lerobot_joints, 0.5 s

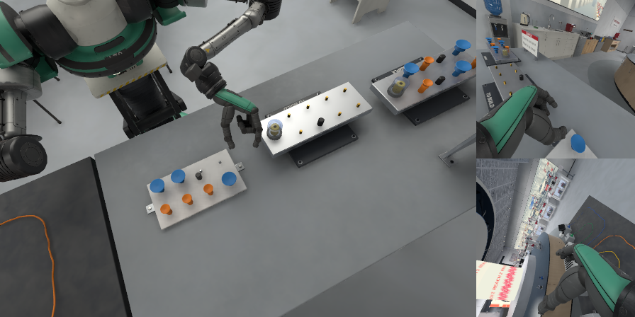R joints 79 18 13 126 -33 -107 96, 424 -485 493, 95 -30 10, -26 -91 -32, 96, tips 15 -12 123, 21 106 124, 4 106 125, -13 107 122, -28 104 102. L joints 89 56 -79 127 28 -90 144, 573 161 120, 64 -36 -68, -50 -86 -1, 27, tips 15 -17 124, 15 -76 126, 6 -43 74, -10 -41 66, -21 -39 60. Torso joints 186. Base. Camera 850 22 665, -41 17 -90, 53 85 -8
{"right_j1.pos": 79.2, "right_j2.pos": 18.4, "right_j3.pos": 13.0, "right_j4.pos": 126.1, "right_j5.pos": -32.8, "right_j6.pos": -106.5, "right_j7.pos": 95.7, "right_grip.pos": 100, "right_thumb_x.pos": 14.9, "right_thumb_y.pos": -12.0, "right_thumb_z.pos": 123.1, "right_index_x.pos": 21.1, "right_index_y.pos": 105.6, "right_index_z.pos": 124.2, "right_middle_x.pos": 3.9, "right_middle_y.pos": 106.3, "right_middle_z.pos": 125.3, "right_ring_x.pos": -12.6, "right_ring_y.pos": 106.7, "right_ring_z.pos": 121.6, "right_little_x.pos": -28.1, "right_little_y.pos": 104.4, "right_little_z.pos": 102.2, "left_j1.pos": 89.2, "left_j2.pos": 55.7, "left_j3.pos": -78.5, "left_j4.pos": 127.3, "left_j5.pos": 28.1, "left_j6.pos": -89.9, "left_j7.pos": 144.3, "left_grip.pos": 28, "left_thumb_x.pos": 15.2, "left_thumb_y.pos": -17.4, "left_thumb_z.pos": 124.4, "left_index_x.pos": 15.3, "left_index_y.pos": -75.7, "left_index_z.pos": 125.6, "left_middle_x.pos": 6.3, "left_middle_y.pos": -43.1, "left_middle_z.pos": 74.1, "left_ring_x.pos": -9.7, "left_ring_y.pos": -40.6, "left_ring_z.pos": 66.3, "left_little_x.pos": -20.9, "left_little_y.pos": -39.2, "left_little_z.pos": 59.8, "t1.pos": 186.0, "forward.pos": 0.0, "left.pos": 0.0, "turn_left.pos": 0.0}

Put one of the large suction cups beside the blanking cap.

{"right_j1.pos": 79.2, "right_j2.pos": 18.4, "right_j3.pos": 13.1, "right_j4.pos": 126.2, "right_j5.pos": -32.7, "right_j6.pos": -106.5, "right_j7.pos": 95.6, "right_grip.pos": 100, "right_thumb_x.pos": 14.9, "right_thumb_y.pos": -12.0, "right_thumb_z.pos": 123.1, "right_index_x.pos": 21.1, "right_index_y.pos": 105.6, "right_index_z.pos": 124.2, "right_middle_x.pos": 3.9, "right_middle_y.pos": 106.3, "right_middle_z.pos": 125.3, "right_ring_x.pos": -12.6, "right_ring_y.pos": 106.7, "right_ring_z.pos": 121.6, "right_little_x.pos": -28.1, "right_little_y.pos": 104.3, "right_little_z.pos": 102.2, "left_j1.pos": 84.3, "left_j2.pos": 47.9, "left_j3.pos": -83.7, "left_j4.pos": 125.1, "left_j5.pos": 19.0, "left_j6.pos": -90.4, "left_j7.pos": 150.8, "left_grip.pos": 28, "left_thumb_x.pos": 15.4, "left_thumb_y.pos": -17.5, "left_thumb_z.pos": 124.4, "left_index_x.pos": 15.4, "left_index_y.pos": -75.8, "left_index_z.pos": 125.7, "left_middle_x.pos": 6.3, "left_middle_y.pos": -43.1, "left_middle_z.pos": 73.7, "left_ring_x.pos": -9.7, "left_ring_y.pos": -40.6, "left_ring_z.pos": 65.6, "left_little_x.pos": -21.2, "left_little_y.pos": -39.3, "left_little_z.pos": 59.4, "t1.pos": 185.8, "forward.pos": 0.0, "left.pos": 0.0, "turn_left.pos": 0.0}
